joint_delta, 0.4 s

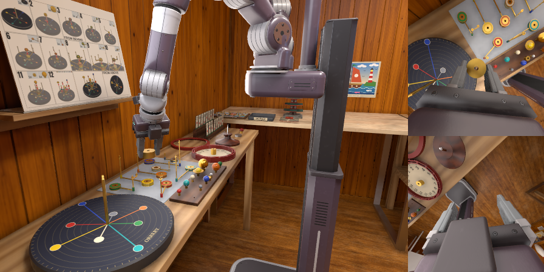R joints 66 16 29 120 0 15 -38, 177 -446 297, 0 0 -100, -47 -88 0, 94. L joints 47 42 36 89 65 27 30, 379 394 190, 30 -27 -91, -66 -75 0, 41. Torso joints 929. Base. Camera -37 1040 426, 33 -91 -24, -94 -34 0

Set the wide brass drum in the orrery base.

R500500500500499499502500 L572591361431355551713490 B500500500
